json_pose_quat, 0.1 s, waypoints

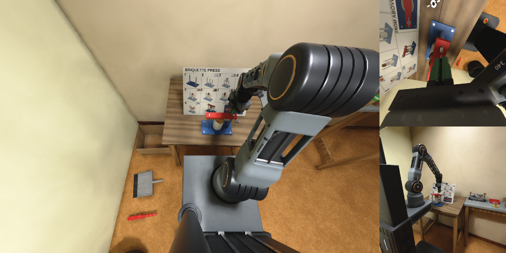R 399 -63 1027, 0 1 -100, -90 -44 0, 3. Base. Head 0 62. Camera 4 166 1593, 47 0 -88, 0 -100 0
{"arm": {"position": [0.399, -0.063, 1.027], "rotation": [0.003, -0.847, 0.531, 0.001], "gripper": 0.003}, "base": [0.000, 0.000, 0.000], "head": [0.000, 1.080]}

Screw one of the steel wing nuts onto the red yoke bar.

{"arm": {"position": [0.405, -0.074, 1.016], "rotation": [0.002, -0.844, 0.536, 0.001], "gripper": 0.000}, "head": [-0.001, 1.078]}
